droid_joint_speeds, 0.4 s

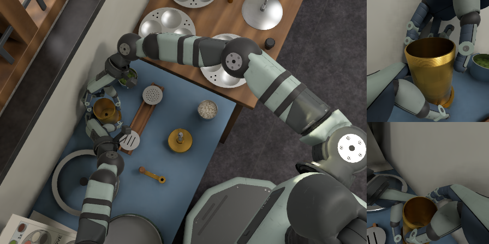R joints 94 12 45 48 -7 -46 -32, 615 -5 90, -40 46 -79, 75 66 0, 60, tips 13 -2 104, 20 69 105, 5 72 105, -9 34 56. L joints 91 21 52 85 5 25 -8, 608 -2 15, 13 -66 -74, -98 -20 1, 64, tips 13 0 105, 20 -77 106, 7 -77 105, -9 -36 46. Torso joints 706. Base. Camera 252 125 1272, 13 -19 -97, -80 -61 1

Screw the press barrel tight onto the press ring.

[0.00, 0.00, 0.00, 0.00, 0.00, 0.00, 0.00, 0.48, 0.002, 0.012, 0.002, 0.000, -0.001, 0.001, 0.000, -0.014, 0.000, 0.000, 0.000, 0.000, 0.00, 0.00, 0.00, 0.00, 0.00, 0.00, 0.00, 0.39, 0.000, 0.000, 0.000, 0.000, 0.000, 0.000, 0.000, 0.000, 0.000, 0.000, 0.000, 0.000, 0.000, 0.000, 0.000, 0.000]
